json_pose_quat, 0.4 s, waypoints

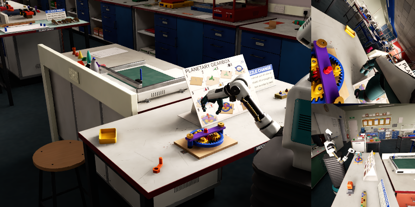R 520 -273 144, 28 -17 -95, 93 30 22, 47, tips 15 15 125, 24 76 125, 6 77 126, -10 40 66, -21 39 59. Base. Camera -259 1246 885, 55 -75 -38, -81 -58 -3
{"arm": {"position": [0.520, -0.273, 0.144], "rotation": [0.165, 0.593, 0.788, 0.016], "gripper": 0.047, "thumb": [0.015, 0.015, 0.125], "index": [0.024, 0.076, 0.125], "middle": [0.006, 0.077, 0.126], "ring": [-0.010, 0.040, 0.066], "little": [-0.021, 0.039, 0.059]}, "base": [0.000, 0.000, 0.000]}

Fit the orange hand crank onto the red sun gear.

{"arm": {"position": [0.525, -0.272, 0.148], "rotation": [0.182, 0.583, 0.791, 0.021], "gripper": 0.031, "thumb": [0.015, 0.023, 0.123], "index": [0.023, 0.072, 0.125], "middle": [0.006, 0.072, 0.125], "ring": [-0.010, 0.041, 0.065], "little": [-0.020, 0.038, 0.059]}, "base": [0.000, 0.000, -0.001]}
